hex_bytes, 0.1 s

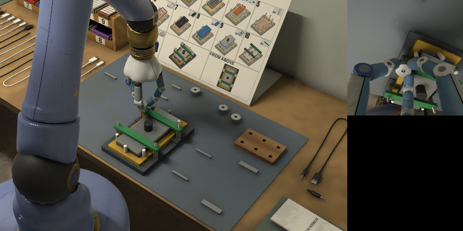R -59 801 983, 0 100 0, 70 0 -71, 17, tips 0 -18 146, 13 5 144, -11 14 146. Base. Camera 865, 1 65 76, 100 -2 0

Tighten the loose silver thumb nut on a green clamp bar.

800800800800800800FC37FA79984086080783A7C68A6866800800800
